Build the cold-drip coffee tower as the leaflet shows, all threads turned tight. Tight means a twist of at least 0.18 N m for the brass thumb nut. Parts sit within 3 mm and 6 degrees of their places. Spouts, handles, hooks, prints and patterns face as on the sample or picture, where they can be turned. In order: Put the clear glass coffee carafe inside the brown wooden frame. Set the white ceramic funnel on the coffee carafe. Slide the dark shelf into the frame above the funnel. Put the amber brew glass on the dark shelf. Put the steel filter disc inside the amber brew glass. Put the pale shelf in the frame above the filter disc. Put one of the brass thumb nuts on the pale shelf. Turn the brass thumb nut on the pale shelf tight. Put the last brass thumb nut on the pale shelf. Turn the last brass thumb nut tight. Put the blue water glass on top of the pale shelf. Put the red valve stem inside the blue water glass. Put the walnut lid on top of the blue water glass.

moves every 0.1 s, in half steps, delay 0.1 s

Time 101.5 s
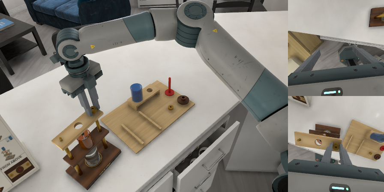C544 R446644381500600500573500568026e532572393 L409642271500600500553500585128e419582186

R504498500500654500500
R504498500500654500500e493474484
R504498500500654500500
R504498500500654500500
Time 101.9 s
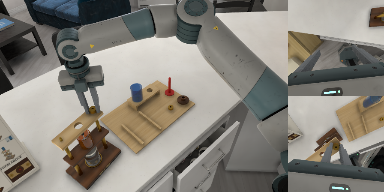C544 R446644381500600500600500504026e532570391 L409642271500600500553500585128e419582186

R504498500500648500500
R504498500500610500500
hold
hold
